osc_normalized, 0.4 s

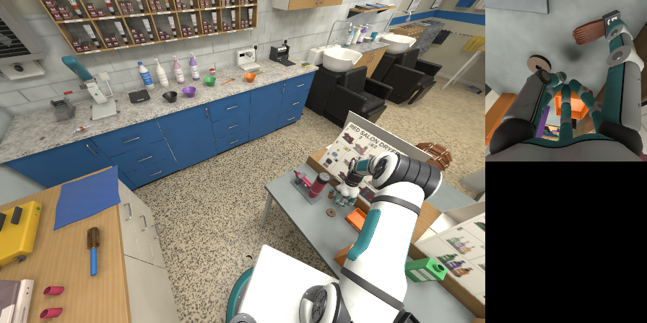R 618 -113 49, -23 -11 -97, 12 -99 9, 10, tips 0 -13 147, 91 -30 145, 8 10 147, -8 10 147, -12 -4 147. Base. Head 25 50. Camera 13 219 904, 58 27 -77, 42 -91 0

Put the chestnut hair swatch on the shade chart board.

[-0.206, -0.050, -0.001, 0.000, 0.000, 0.000, 0.89, 0.000, 0.000, 0.000, 0.007, 0.005, -0.002, 0.000, 0.000, 0.000, 0.000, 0.000, 0.000, 0.000, 0.000, 0.000, 0.000, 0.000, 0.000, 0.000, 0.000]
